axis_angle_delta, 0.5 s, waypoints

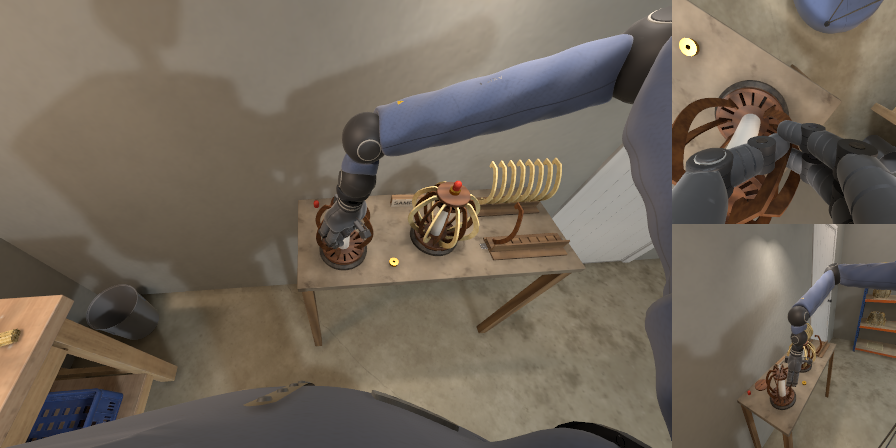R 582 62 205, 10 15 -98, -65 76 5, 0, tips 0 -6 175, 15 3 175, -15 7 177. Base. Head 8 53. Camera 132 6 872, 60 8 -80, 14 -99 0

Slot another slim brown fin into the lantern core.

position: 0.0 0.3 -0.4; rotation: 0.43 -0.85 0.28 0.1; thumb: 0.0 2.2 -1.2; index: 0.0 -1.6 -0.9; middle: 0.0 -2.6 -1.5
base: 0.0 0.0 0.0
